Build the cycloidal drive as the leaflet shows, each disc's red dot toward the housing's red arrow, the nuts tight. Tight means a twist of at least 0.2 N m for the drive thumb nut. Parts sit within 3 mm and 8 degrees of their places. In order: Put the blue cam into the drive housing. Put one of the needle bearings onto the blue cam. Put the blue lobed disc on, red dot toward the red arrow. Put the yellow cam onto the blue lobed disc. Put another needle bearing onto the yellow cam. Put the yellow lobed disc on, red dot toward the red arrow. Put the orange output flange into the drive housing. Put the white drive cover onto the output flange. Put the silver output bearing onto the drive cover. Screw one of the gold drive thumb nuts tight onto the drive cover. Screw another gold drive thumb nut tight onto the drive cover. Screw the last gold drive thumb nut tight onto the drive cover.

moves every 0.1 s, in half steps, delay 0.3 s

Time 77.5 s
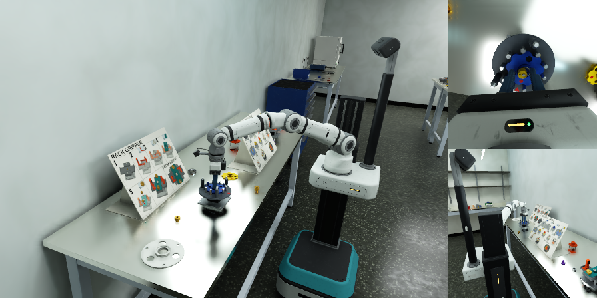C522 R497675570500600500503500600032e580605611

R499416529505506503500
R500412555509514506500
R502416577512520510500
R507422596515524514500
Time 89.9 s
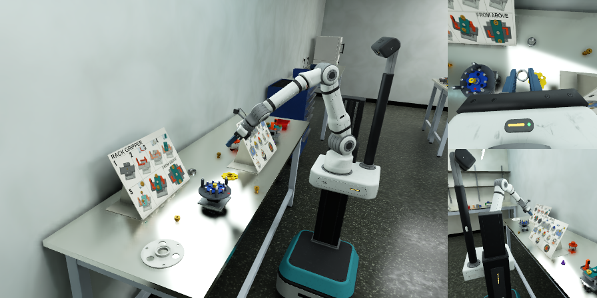C522 R509643616439578515520498598024e623552637

R469538374496478501500
R477544384496480503500
R484552401498482502500
R489560429498488500500
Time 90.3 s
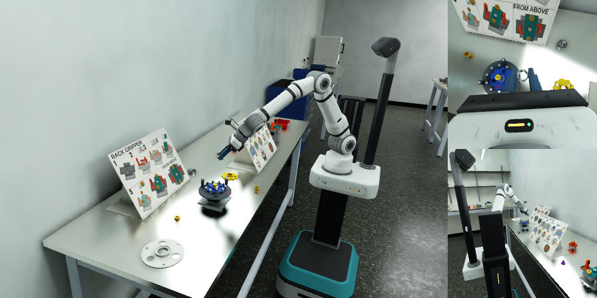C522 R500650589437578504504498600024e612561626

R494560456498492500500
R499548482
R501534496
R500518500
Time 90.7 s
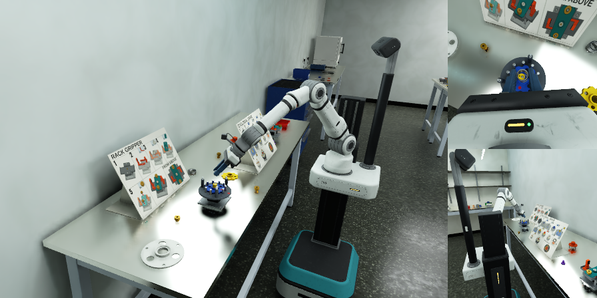C522 R497661571436577496494499600024e605570616

hold
hold
hold
R497504505
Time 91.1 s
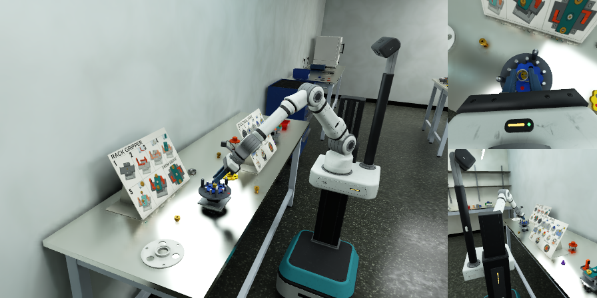C522 R497667569436577495492500600024e602573614

R493508507
R493514507
R496518503
R500522500
R502522500
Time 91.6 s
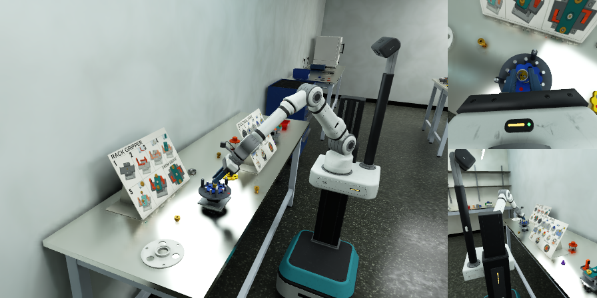C522 R496669570436577495492500600024e601574614

R502520500
R500518500
R500512500
hold
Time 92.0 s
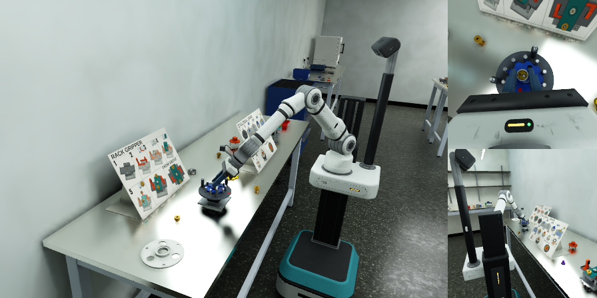C522 R496673570436577495493500600024e600576613

hold
R500502502
R500498502500500500515
hold
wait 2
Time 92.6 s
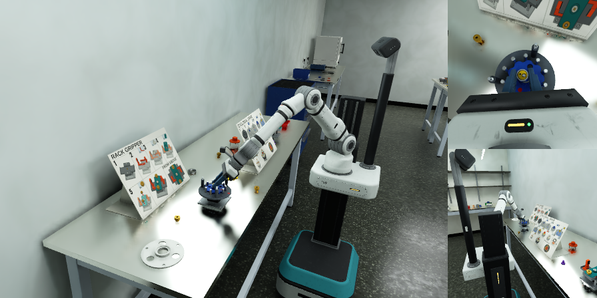C522 R496674570436577495492500600024e599577613

hold
hold
R500492500
R500480500
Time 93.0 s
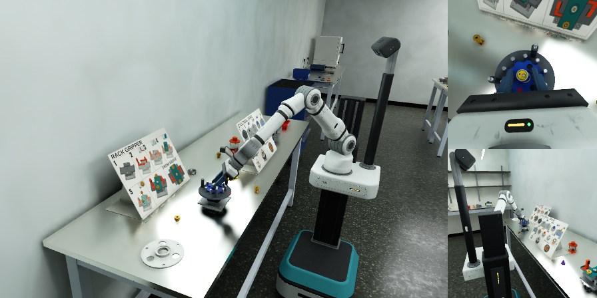C522 R496674570436577495492500600039e599576613

R500460500502500500500
R501444504
R503438518500506498500
R509442539499514496509
R519464572499526492500
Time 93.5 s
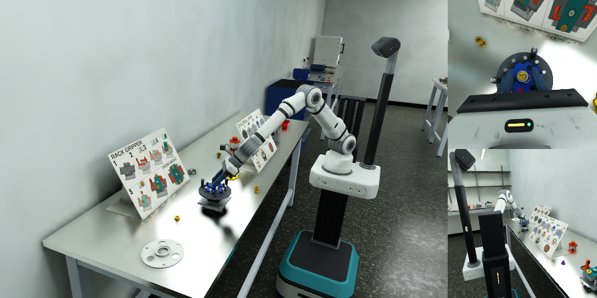C522 R496670570436577495492500600039e600575614

R526490599498536490516
R534510618499542492500
R541522625499546494510
R547532626501546496500
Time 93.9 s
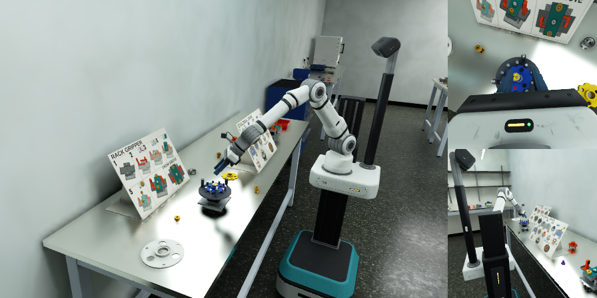C522 R498659579438578501502500600044e605568618

R551542621501546496507
R553550614502544498500
R554554608502540500500
R547552589502534502500
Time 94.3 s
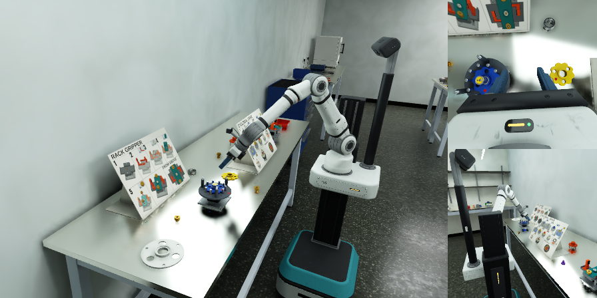C522 R507663604445581519534500594063e608563626

R539550566500526502500
R523540538500516502500
R511528518
R505516505502502500500
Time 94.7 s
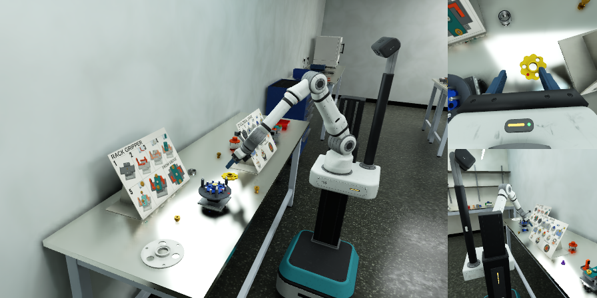C522 R518673626453581535559500580070e608562630

hold
hold
R500498500
R498500502500500500494
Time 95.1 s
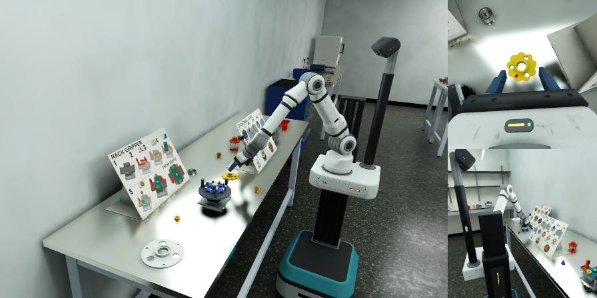C522 R521680632455581538565500576070e606563631

R489512508
R478526514498500500486
R469540520
R467546522
R478540514
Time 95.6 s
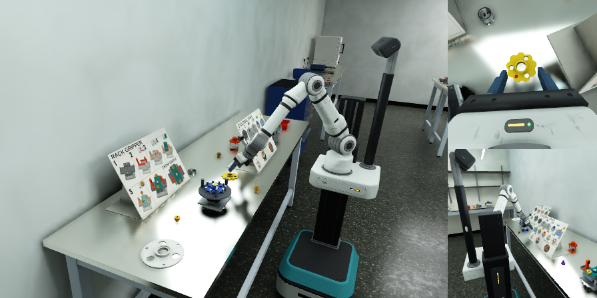C522 R521681632455581539565500576064e605564631

R492528503
R500512500
hold
hold
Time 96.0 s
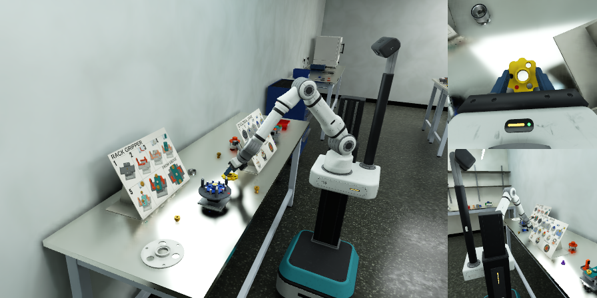C522 R515690636456581538565500576056e597570631

R500502500500500500460
R500502500500500500460
R500502500500500500460
R500502500500500500460
R500502500500500500463
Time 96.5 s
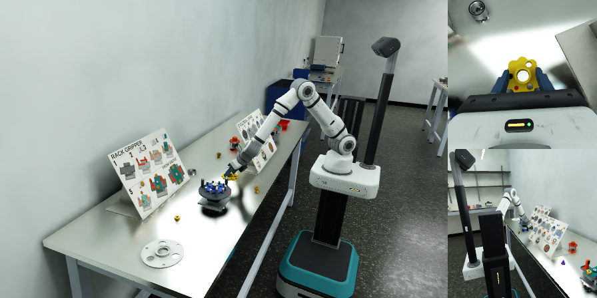C522 R515691636455581538565500576054e596571631

hold
hold
hold
R500494500
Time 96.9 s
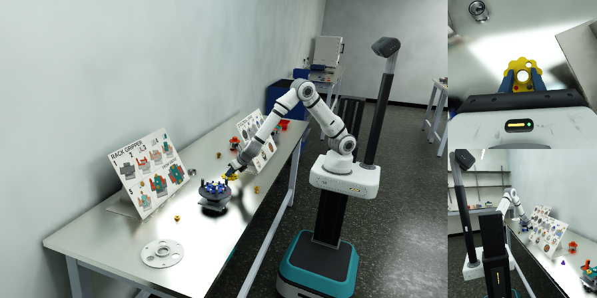C522 R515691636455581538565500576035e596571631

R498484498
R492464491500496500500
R486448480500492500500
R476430460502486498500
R469422443501480496500
R466414427501474496500
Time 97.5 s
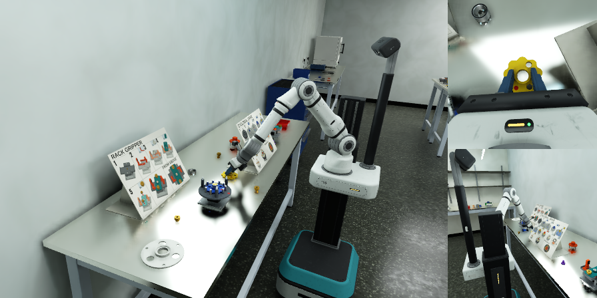C522 R514688635455581538564500577035e598569631

R467412419499468496500
R472414414499466496500
R476422411500464498500
R476440403498460498500
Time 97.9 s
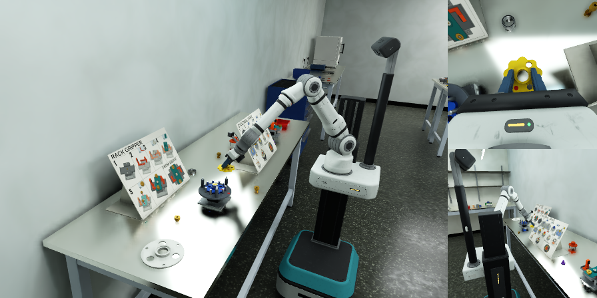C522 R508672624452582532553498585035e604565630

R476460393496458499500
R476482382496454501500
R478496378496452503500
R483512387497456505500
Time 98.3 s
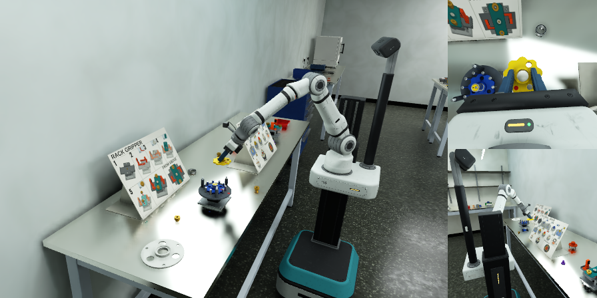C522 R502656605447583518529498596035e608563627

R487524405499462506500
R492538434499474504500
R495546464498486502500
R497542486498494502500
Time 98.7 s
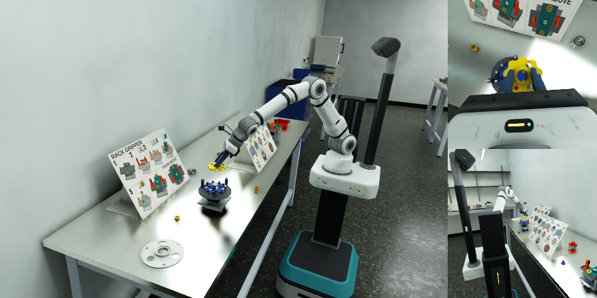C522 R497654580443582498496500600035e605567621

R499532496
R502516500
hold
hold
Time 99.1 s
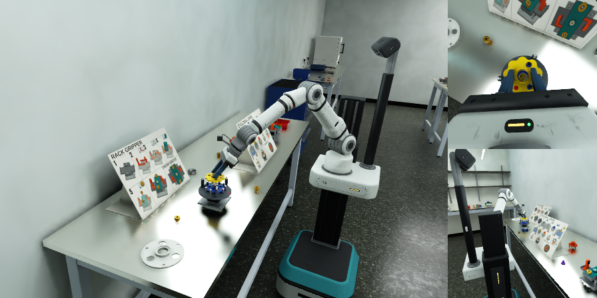C522 R495663570442581490483500599035e602572617

hold
R500508500500498500500
R500518500
R500522500
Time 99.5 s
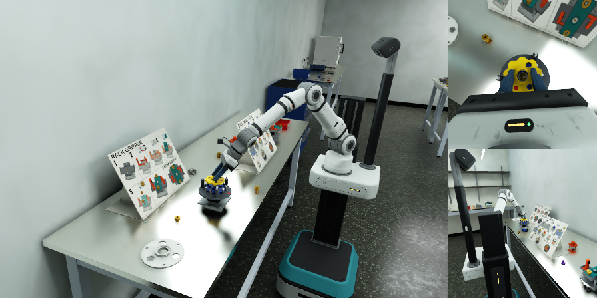C522 R496665570442581490483500599035e601573616

R500522500
R502520500
R502520500
R500520500
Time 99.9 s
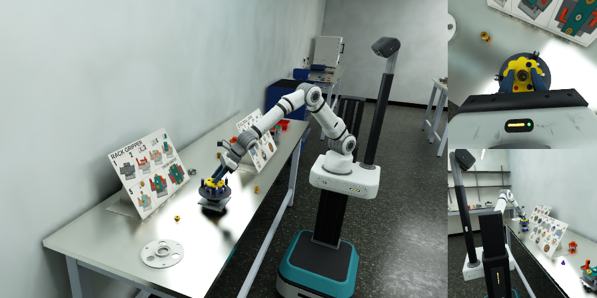C522 R496668570442581489482500598035e600574616

R500520502
R500512502
hold
hold
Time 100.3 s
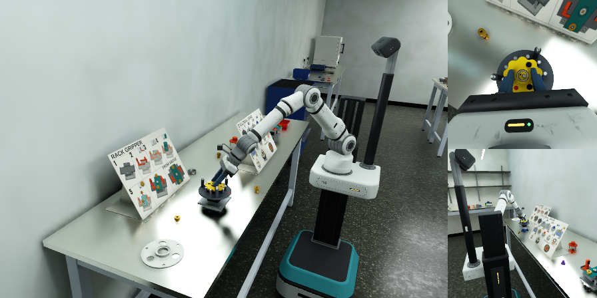C522 R496673570442581489482500598035e599575615

R500502500
R500500500500500500514
hold
hold
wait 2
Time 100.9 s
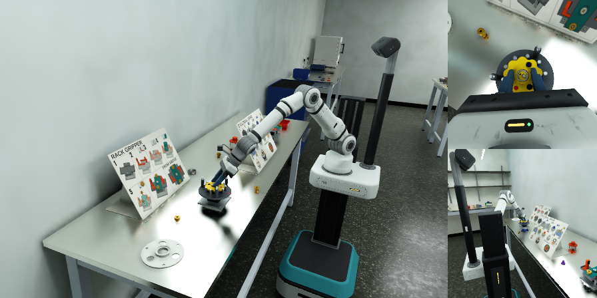C522 R496673570442580489482501598038e599576615

hold
R500490500
R498478502
R491458506500500502500
R478442514501500506500
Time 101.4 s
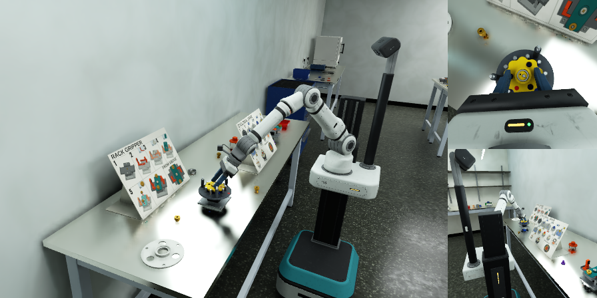C522 R496673570442580489482500598049e599576615

R450432529499500514500
R423432547498500523500
R404440564497498529500
R394444574498496533500
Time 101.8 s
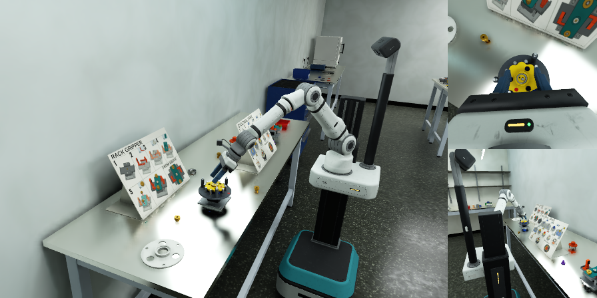C522 R494665571440579489482500598049e600573617

R395444580498494535500
R401444583498492533500
R414446585500488531500
R426452583501488526500
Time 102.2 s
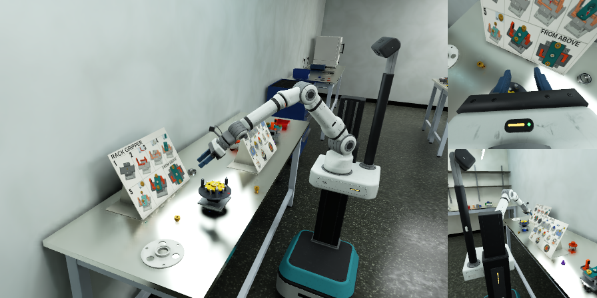C522 R475652584426566487481498598049e596574624

R447466565501490518500
R467478541502492512500
R479486528501494506500
R481488528501494504500
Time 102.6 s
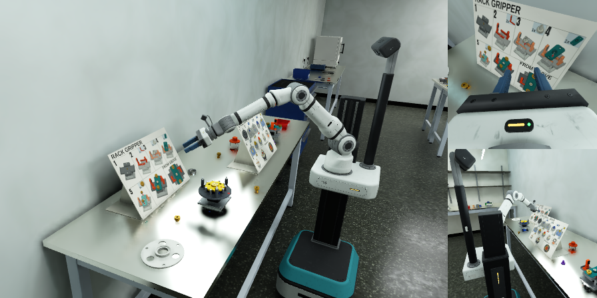C522 R457641602415549481475493596049e590577634

R483488530501494504504
R478488547503490506500
R473486572505486507507
R473492596507482505500
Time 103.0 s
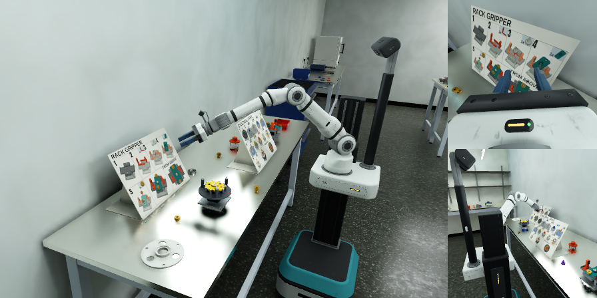C522 R451638609413543477470490595049e588578638

R481502607510480500500
R494512613511482494500
R503522615512484490505
R513530616514486485500
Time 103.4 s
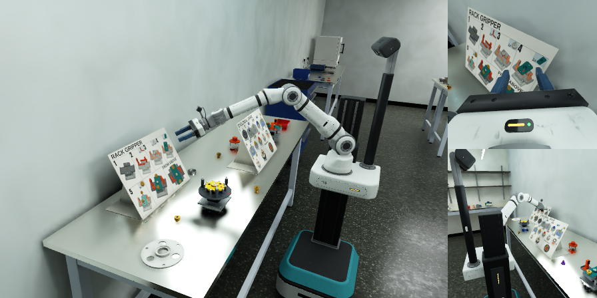C522 R446636623414541470462486591056e585581647

R519536616513488481503
R527536615512492479500
R533540614514494479500
R536536605512498479500
